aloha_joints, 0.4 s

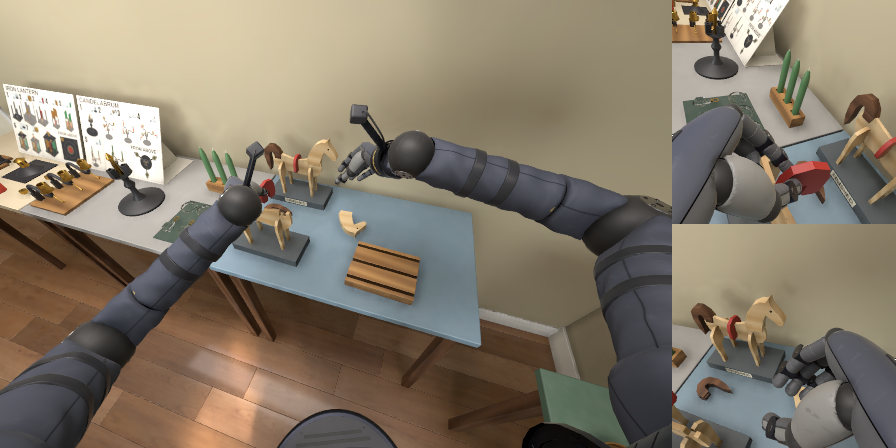R joints 77 41 -76 108 43 -62 108, 617 -61 326, 22 61 -76, 94 -35 -1, 25, tips 15 27 125, 21 67 125, 4 66 125, -12 67 122, -28 69 109. L joints 42 25 -45 105 -2 -86 119, 655 148 259, 64 -37 -67, -51 -86 0, 0, tips 15 -37 124, 16 -56 125, 7 -45 63, -10 -43 56, -22 -42 51. Torso joints 761. Base. Camera 129 -6 691, 67 -6 -74, -8 -100 0
[0.725, 0.445, -0.779, 1.833, -0.033, -1.503, 2.074, 0.00, 0.015, -0.037, 0.124, 0.016, -0.056, 0.125, 0.007, -0.045, 0.063, -0.010, -0.043, 0.056, -0.022, -0.042, 0.051, 1.340, 0.712, -1.330, 1.884, 0.748, -1.079, 1.887, 0.26, 0.015, 0.027, 0.125, 0.021, 0.067, 0.125, 0.004, 0.066, 0.125, -0.012, 0.067, 0.122, -0.028, 0.069, 0.109, 0.761, 0.000, 0.000, 0.000]

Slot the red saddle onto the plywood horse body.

[0.654, 0.444, -0.768, 1.795, -0.155, -1.488, 2.184, 0.00, 0.016, -0.050, 0.119, 0.018, -0.044, 0.120, 0.007, -0.045, 0.063, -0.011, -0.043, 0.056, -0.022, -0.042, 0.050, 1.340, 0.712, -1.331, 1.885, 0.747, -1.079, 1.888, 0.25, 0.015, 0.027, 0.125, 0.021, 0.067, 0.125, 0.004, 0.067, 0.125, -0.012, 0.068, 0.122, -0.028, 0.069, 0.109, 0.761, 0.000, 0.000, 0.000]
